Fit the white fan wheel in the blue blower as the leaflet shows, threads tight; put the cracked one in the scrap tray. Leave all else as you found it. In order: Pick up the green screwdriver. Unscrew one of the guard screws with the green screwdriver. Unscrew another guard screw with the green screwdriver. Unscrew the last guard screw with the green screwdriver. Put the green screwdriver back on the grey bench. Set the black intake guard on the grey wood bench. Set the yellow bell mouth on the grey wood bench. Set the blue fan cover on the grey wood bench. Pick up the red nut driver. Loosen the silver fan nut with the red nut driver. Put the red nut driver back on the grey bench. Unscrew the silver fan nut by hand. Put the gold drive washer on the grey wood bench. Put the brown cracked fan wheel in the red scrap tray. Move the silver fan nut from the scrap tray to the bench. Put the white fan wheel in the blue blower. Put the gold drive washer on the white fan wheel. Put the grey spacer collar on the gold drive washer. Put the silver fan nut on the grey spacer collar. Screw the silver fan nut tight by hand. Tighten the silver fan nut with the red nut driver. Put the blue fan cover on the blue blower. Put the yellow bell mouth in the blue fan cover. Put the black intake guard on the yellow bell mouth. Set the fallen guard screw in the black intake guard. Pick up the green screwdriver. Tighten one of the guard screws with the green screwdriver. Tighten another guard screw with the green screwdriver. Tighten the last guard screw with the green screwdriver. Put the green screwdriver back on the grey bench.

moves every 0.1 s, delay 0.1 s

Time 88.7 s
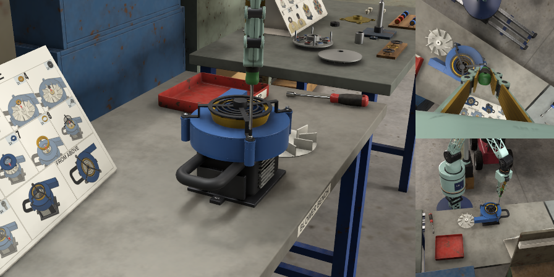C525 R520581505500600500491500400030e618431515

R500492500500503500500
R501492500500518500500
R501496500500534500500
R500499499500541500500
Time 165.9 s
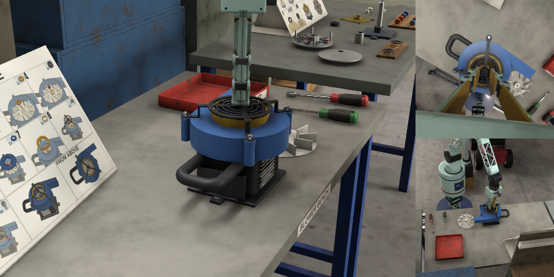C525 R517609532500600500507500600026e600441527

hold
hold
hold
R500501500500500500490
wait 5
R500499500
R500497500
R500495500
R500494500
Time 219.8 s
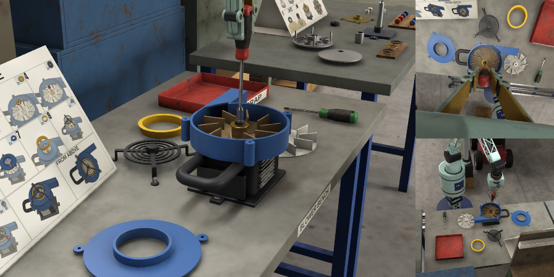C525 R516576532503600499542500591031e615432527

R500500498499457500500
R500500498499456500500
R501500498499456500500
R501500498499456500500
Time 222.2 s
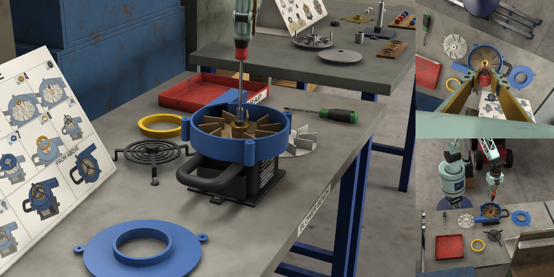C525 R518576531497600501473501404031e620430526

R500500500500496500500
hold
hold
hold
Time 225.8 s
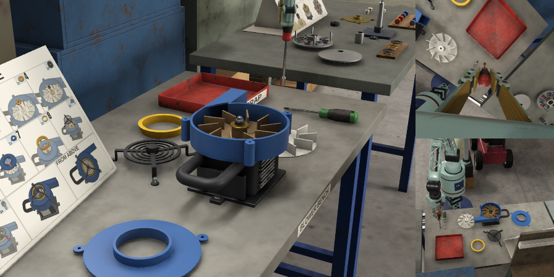C525 R555597647500600500496500600031e624441583

R510515541499528501500
R512521546499530501500
R509520534501523500500
R505521519503513500500
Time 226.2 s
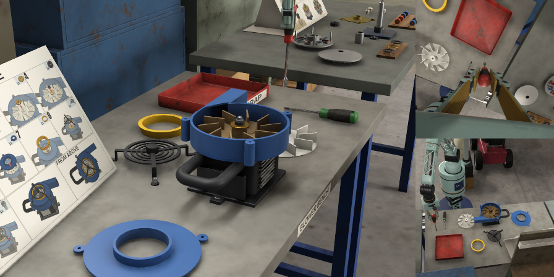C525 R558602659500600497526503597031e623446593

R502523507502505500500
R503518500502501500500
R506510497
R518506492
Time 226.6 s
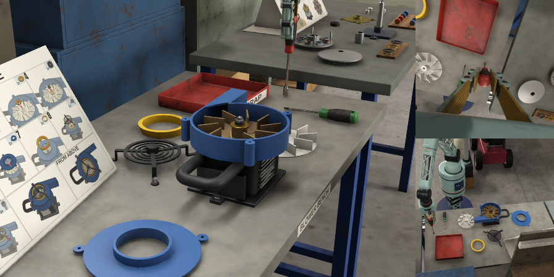C525 R560611664500600499537501593031e621450598

R530508488
R539513485
R541519484
R540524484
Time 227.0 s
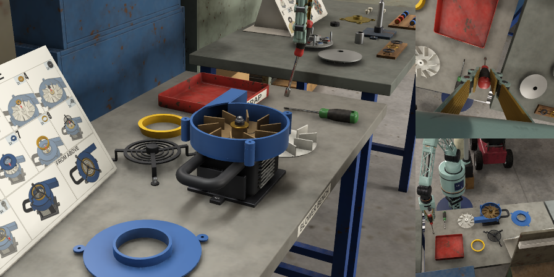C525 R570613660498600501537500593031e626446595

R538528485
R536531486
R533530487
R529534488
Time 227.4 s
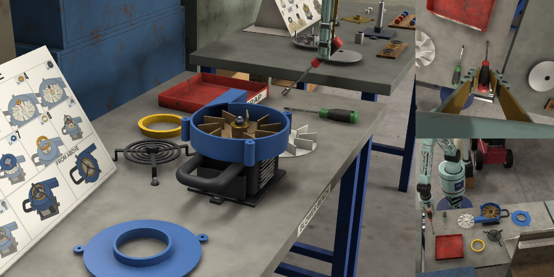C525 R586623654498600501537500593031e631445597

R526536489
R522538492
R518539494
R512535495
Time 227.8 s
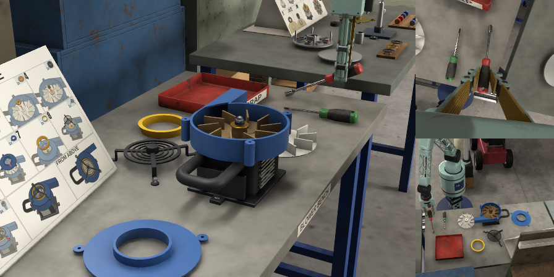C525 R597638649499600500537500593031e630449604

R507527496
R504521498
R503518499
R502510500
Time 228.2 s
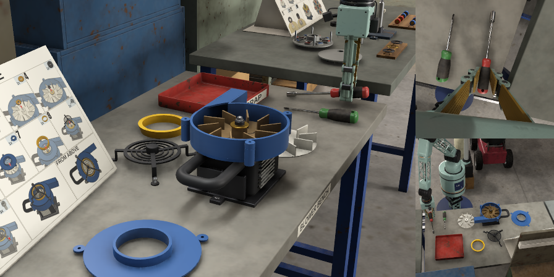C525 R600651648499600500537500593031e626456612

hold
hold
hold
R499500500500500500513
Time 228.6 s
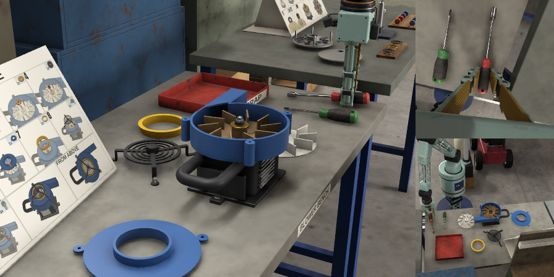C525 R601653647500600500537500593030e625458613

hold
hold
hold
R500498500
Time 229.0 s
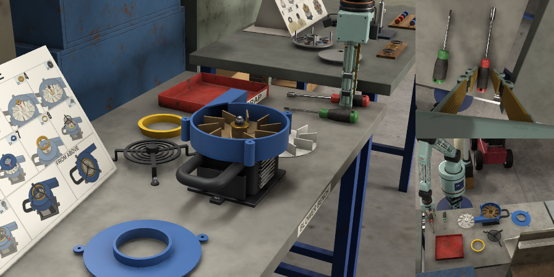C525 R601653647500600500537500593044e625458613

R500489500
R500480500
R501480500
R499486498500501500476
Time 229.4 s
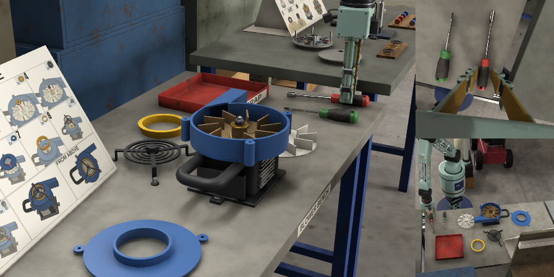C525 R601649647500600500537500593044e627455611

R493483489500507499500
R485476478500514499500
R476475466500521500500
R471481458499527500500
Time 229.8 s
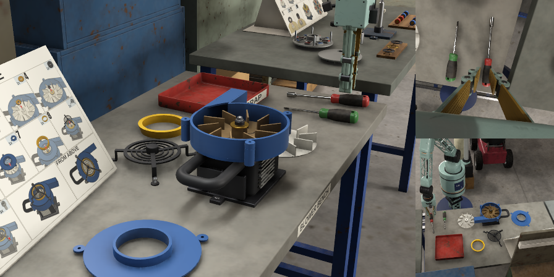C525 R598641643500600501546499589022e628449603

R468485454499529500500
R467485454499530500500
R467485453498530501500
R468485453498529501500
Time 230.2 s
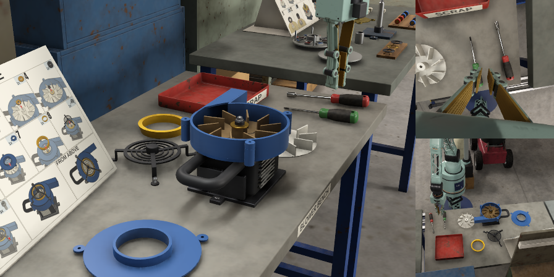C525 R585633626501600502578498563020e622443587

R468484453498529501500
R468485453498529501500
R467485453498530501500
R467485453498530501500
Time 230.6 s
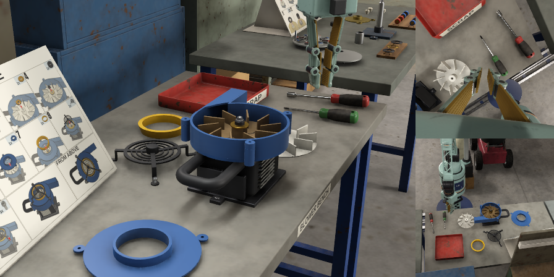C525 R571627607501600502597499525020e618439572

R467484453498529501500
R468485453497529502500
R468485453497530502500
R467485454498530502500
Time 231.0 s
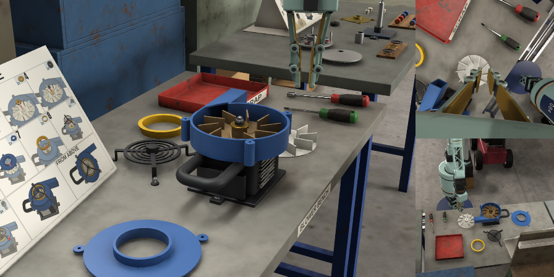C525 R557620588501600502599499483020e615437558

R466486453498530501500
R467488452498529501500
R467492452497530501500
R467495452497530501500
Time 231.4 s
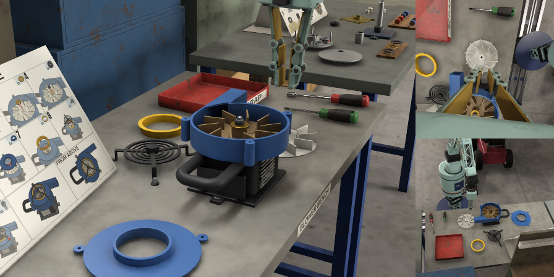C525 R543614569501600502582501443020e612436546

R466497452498531501500
R466497451498531501500
R466497451498531502500
R467498454498529502500
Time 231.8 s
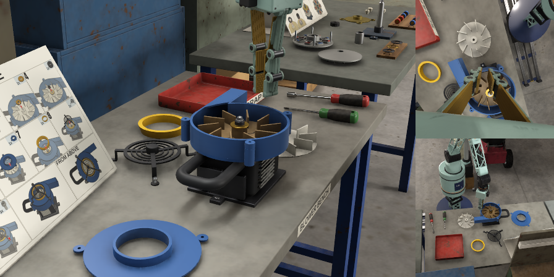C525 R529612549501600502549501413020e605438536

R472499461498524501500
R479499470498518501500
R489500484498510501500
hold
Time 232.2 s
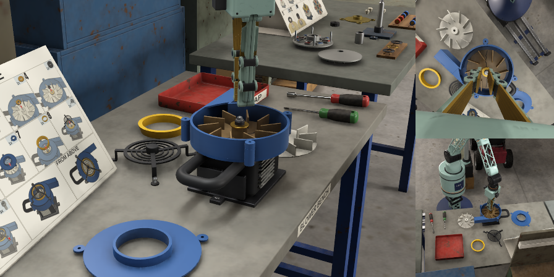C525 R518611533501600502516501401020e599442527

hold
R500500501
hold
hold
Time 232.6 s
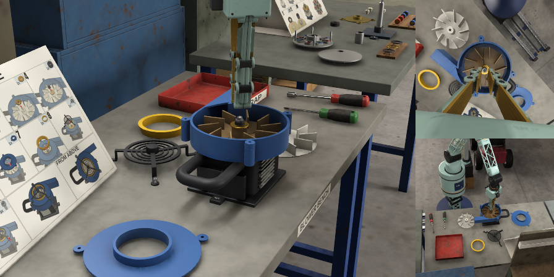C525 R517611532501600500513500401020e599442527

hold
hold
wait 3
R500510500
R499519500
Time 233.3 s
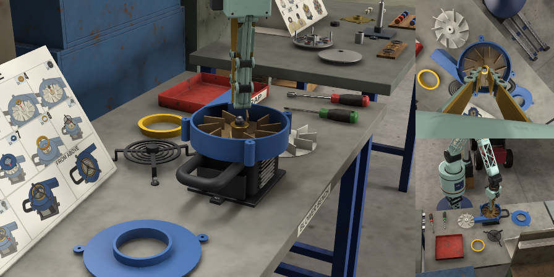C525 R517611532500600500513500401020e599442527

R499521500
R500514500500500501480
R501507500
hold
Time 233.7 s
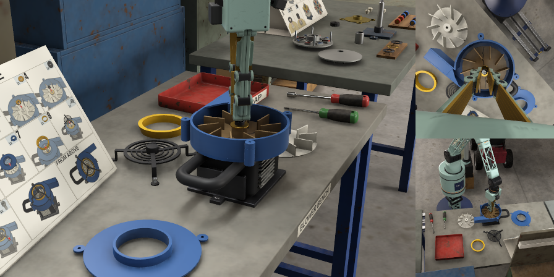C525 R517618532500600500513500401020e594445528

hold
hold
hold
R500500499500498500500
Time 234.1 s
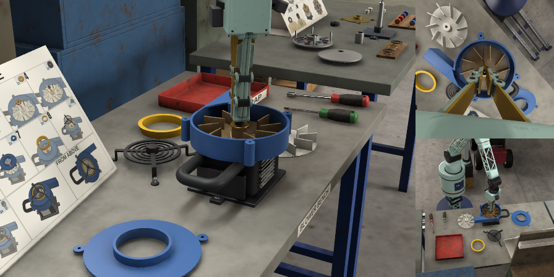C525 R517619532500600500513500401010e594445528

R500500499500484500500
R500500499500468500500
R500500500500460500500
R500500500500458500500
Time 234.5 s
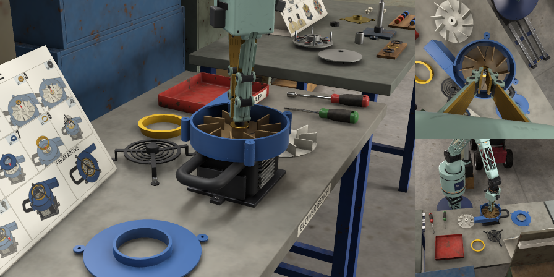C525 R517619532500600500535500406010e594445528

R500500499500458500500
R500500499500458500500
R500500499500459500500
R500500499500459500500
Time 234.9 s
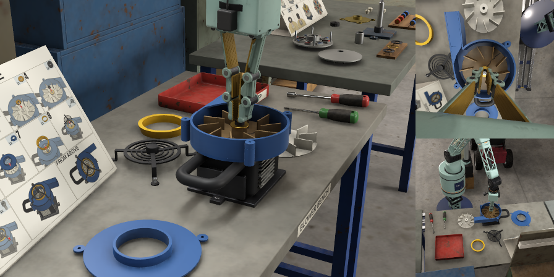C525 R517619532500600500582500443010e594445528

R500499499500458500500
R500499499500458500500
R500499499500458500500
R500499499500459500500
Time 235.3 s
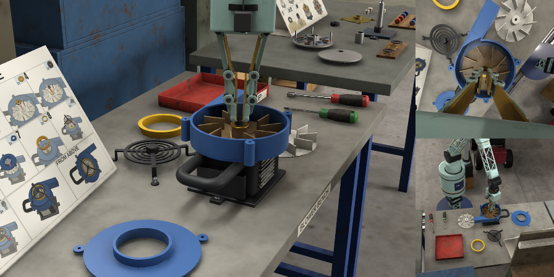C525 R517619532500600500600500500010e594445528

R500499499500459500500
R500499499500459500500
R500499499500459500500
R500499499500458500500
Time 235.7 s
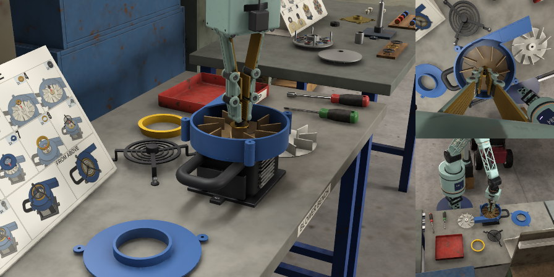C525 R517619532500600500583500556010e594445528

R500499499500458500500
R500499499500459500500
R500499499500459499500
R500499499500459500500
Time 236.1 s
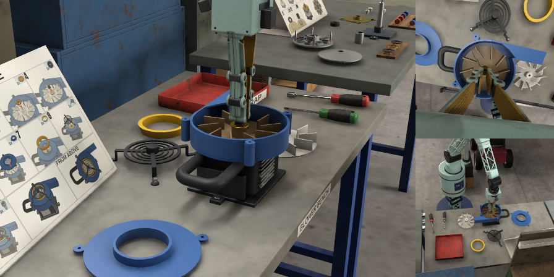C525 R517619532500600500536500593010e594445528

R501499499500458500500
R501499499500458500500
R500499499500459499500
R500499500500459499500
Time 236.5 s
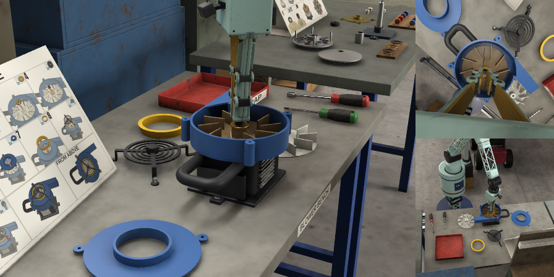C525 R517619532499600500477500597010e594445528

R501499500499458500500
R501499499499458501500
R501499499500459500500
R500499499501459500500
